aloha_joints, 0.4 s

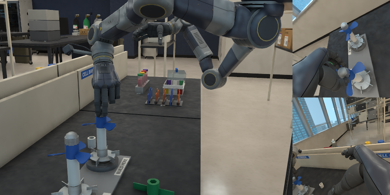R joints 9 42 6 98 62 -91 18, 535 -88 365, -2 85 -52, 94 19 27, 96, tips 15 -12 123, 21 106 124, 4 106 125, -13 107 122, -28 104 102. L joints 42 103 -115 75 94 -104 155, 471 374 183, 0 0 -100, 61 -79 0, 26, tips 16 -25 125, 24 -67 125, 6 -66 126, -10 -40 66, -21 -39 60. Torso joints 605. Base. Camera 15 1046 438, 40 -88 -26, -91 -42 1
[0.732, 1.792, -2.000, 1.308, 1.645, -1.817, 2.711, 0.28, 0.016, -0.025, 0.125, 0.024, -0.067, 0.125, 0.006, -0.066, 0.126, -0.010, -0.040, 0.066, -0.021, -0.039, 0.060, 0.148, 0.740, 0.112, 1.705, 1.077, -1.589, 0.316, 1.00, 0.015, -0.012, 0.123, 0.021, 0.106, 0.124, 0.004, 0.106, 0.125, -0.013, 0.107, 0.122, -0.028, 0.104, 0.102, 0.605, 0.000, 0.000, 0.000]

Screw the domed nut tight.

[0.764, 1.782, -1.963, 1.379, 1.557, -1.804, 2.634, 0.12, 0.016, -0.032, 0.123, 0.023, -0.065, 0.125, 0.006, -0.064, 0.125, -0.010, -0.040, 0.063, -0.021, -0.039, 0.056, 0.148, 0.740, 0.112, 1.706, 1.077, -1.588, 0.316, 1.00, 0.015, -0.012, 0.123, 0.021, 0.106, 0.124, 0.004, 0.106, 0.125, -0.013, 0.107, 0.122, -0.028, 0.104, 0.102, 0.605, 0.000, 0.000, 0.000]
